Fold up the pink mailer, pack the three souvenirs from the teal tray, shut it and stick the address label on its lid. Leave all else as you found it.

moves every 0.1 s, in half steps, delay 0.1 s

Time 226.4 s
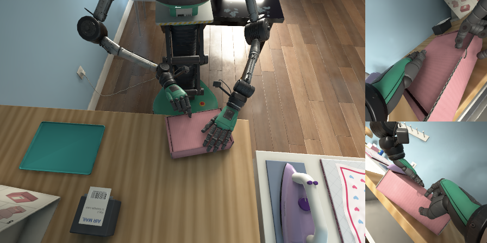C562 R504674353534569436533428439021t515522625i515572625m506543574r490540566l479539560e404627424 L530681332472593475541535584029t555396574i527357597m504347602r482356598l460378585e582643443

R501512496 Li495511511
hold
R499510497
Ri501496500
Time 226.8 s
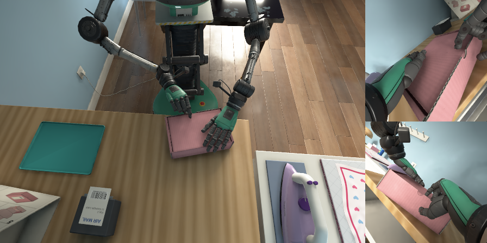C562 R504674353534569436532427439022t515522625i515574625m506543574r490540566l479539560e405627425 L530681332472593475541535584030t555396574i526356596m504347602r482356598l460378585e582643443

Li496512511
Ri501495500
Ri501494500 L504508499
L504486499
R499502497i500493499 L505464498i496511511
R494480504 L503442497i497510509
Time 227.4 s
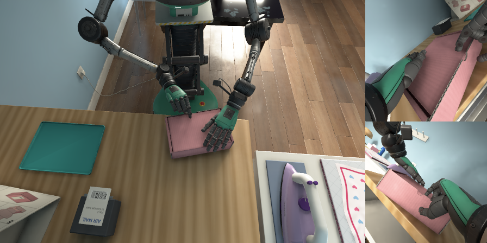C562 R503674353535569436532427439022t515522625i515573626m506543574r490540566l479539560e404627425 L530677332473593477541533585025t555396574i523365605m504347602r482356598l460378585e583643443

R485454507 L511432504503502497500i500501502
R469434504i500498500 L538442524505514493500i503491492
R456432497i500502500e454452509 L565456543507524488500i504489490
R452434491500502500500e459452508 L577462551508530484500i503492492
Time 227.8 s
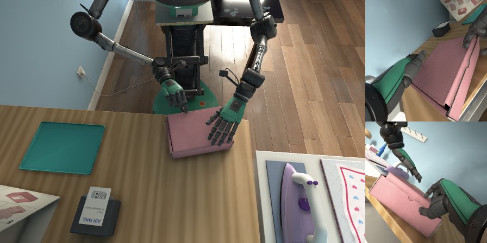C562 R497663353534569437533428439019t515522625i515569625m506543574r490540566l479539560e397620426 L538666337477596482550528582028t555396574i525360601m504347602r482356598l460378585e592638443

R457442483498508499500i500503500e468462507 L579464552508532484500
R472458471498516499500 L579468552507530486500i501498497
R485470459496524499500 L578466549507530486500
R494480453496530499500 L577466551508532484500
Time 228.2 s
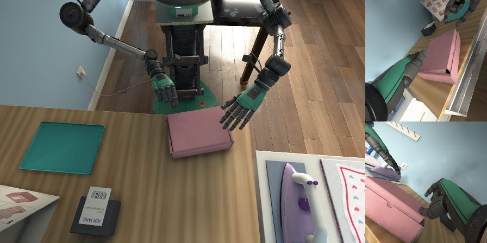C562 R491653348529569433527427437021t515522625i515572625m506543574r490540566l479539560e393615427 L553660347484598490568518571029t555396574i527357598m504347602r482356598l460378585e601632447

R498482453494532500500 L579464552508530484500i500499498
R501484451494532500500 L579466552508530484500
R500486458496528499500 L579466552508530484500
R500492477498518499500 L577466553507530486500
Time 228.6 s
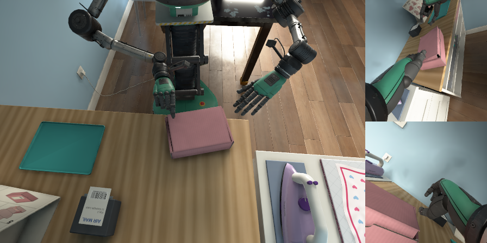C562 R490650338513566426512425435021t515522625i515572625m506543574r490540566l479539560e401619421 L570653359495600497583505555028t555396574i527359600m504347602r482356598l460378585e610624450

L566468547507528488500
L539482529505516491500
R497500501
hold
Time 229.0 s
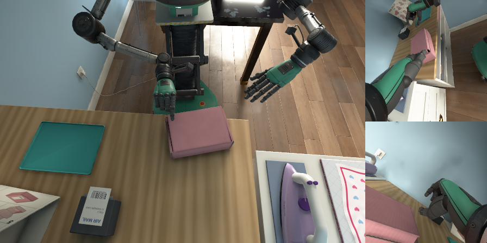C562 R490649336509565425508424435021t515522625i515572625m506543574r490540566l479539560e405621420 L581648367503600501591497542028t555396574i526359600m504347602r482356598l460378585e615618454

L501500498
hold
hold
R499498502
R499498504
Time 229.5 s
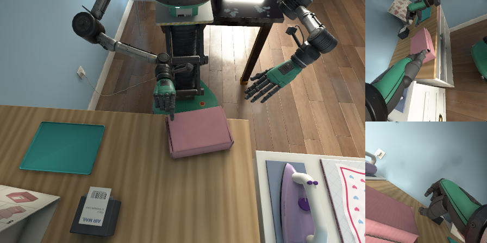C562 R489649336509565425509424435021t515522625i515572625m506543574r490540566l479539560e404621420 L581648367503600502591497542028t555396574i526359600m504347602r482356598l460378585e615618453

hold
hold
hold
B502498499
B507493498
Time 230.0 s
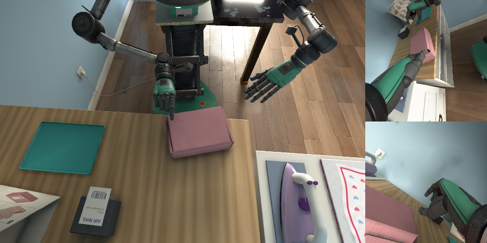C562 R489649336509565425509424435021t515522625i515572625m506543574r490540566l479539560e404621420 L581648367503600502591497542028t555396574i526359600m504347602r482356598l460378585e615618453

B513485497
B520478496
B526472494
B531467493
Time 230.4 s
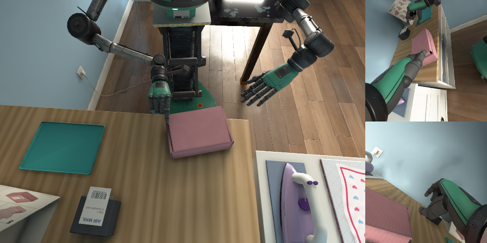C562 R483648331508565425508424435021t515522625i515572625m506543574r490540566l479539560e398621415 L576648361503600501591497541028t555396574i526359600m504347602r482356598l460378585e609618447

B534463492
B536460491
B538458490
B539458491
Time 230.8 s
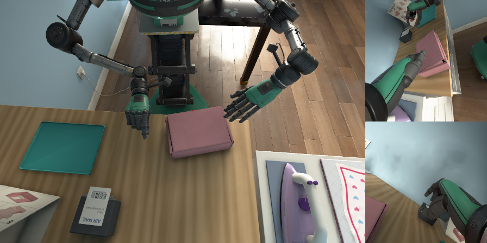C562 R465649316507565425507424435021t515522625i515572625m506543574r490540566l479539560e382621402 L558648344503600501592497539028t555396574i526359600m504347602r482356598l460378585e594618429

B538459491
B536461491
B533464492
B529468493
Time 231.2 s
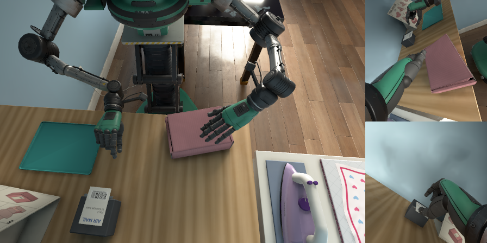C562 R441649297505565424504424435021t515522625i515572625m506543574r490540566l479539560e359621385 L534648322503600502593496536028t555396574i526359600m504347602r482356598l460378585e572618405

B524474494
B518481496
B511488497
R507496505 B505494499
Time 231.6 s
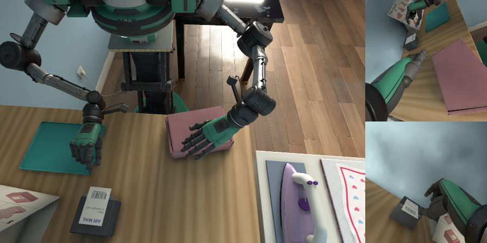C562 R428649288504565425503424435021t515522625i515572625m506543574r490540566l479539560e349621379 L522648311504600502594496535028t555396574i526359600m504347602r482356598l460378585e562618395

hold
hold
hold
hold
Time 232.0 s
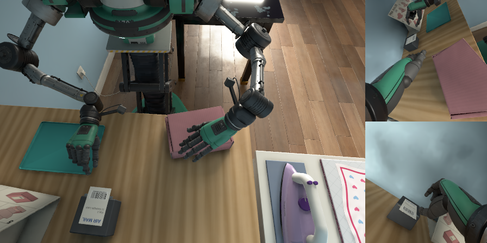C562 R428649288503565424503424435021t515522625i515572625m506543574r490540566l479539560e349621378 L522648311503600501594497535028t555396574i527359600m504347602r482356598l460378585e562618395

hold
L512506538
L525512577
L533514593
